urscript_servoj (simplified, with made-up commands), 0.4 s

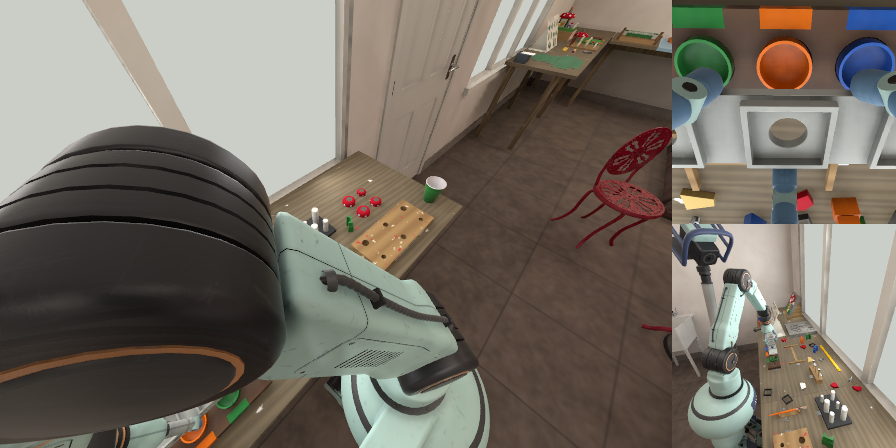R joints -61 27 110 -10 39 9, 225 408 141, 3 1 -100, 50 87 2, 81, tips 0 -49 147, 43 28 147, -39 23 148. Torso joints 298. Base. Camera 24 155 725, 44 -45 -78, -72 -70 0
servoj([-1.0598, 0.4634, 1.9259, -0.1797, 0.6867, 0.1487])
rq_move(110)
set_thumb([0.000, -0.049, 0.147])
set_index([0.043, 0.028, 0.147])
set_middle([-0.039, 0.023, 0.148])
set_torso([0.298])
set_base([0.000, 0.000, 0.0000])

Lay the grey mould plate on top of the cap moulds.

servoj([-1.0592, 0.4720, 1.9303, -0.1836, 0.6741, 0.1531])
rq_move(138)
set_thumb([0.000, -0.042, 0.146])
set_index([0.032, 0.028, 0.146])
set_middle([-0.022, 0.013, 0.145])
